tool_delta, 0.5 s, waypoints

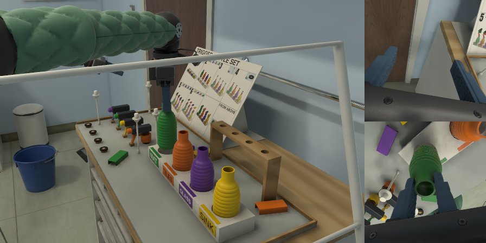R -44 310 877, 0 100 0, 1 0 -100, 25. L -280 347 1449, 89 41 22, 24 0 -97, 78. Base. Camera 498, 0 38 93, 100 0 0

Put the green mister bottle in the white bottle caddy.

R501499542500500499475 L500500500500500500500 B500500500
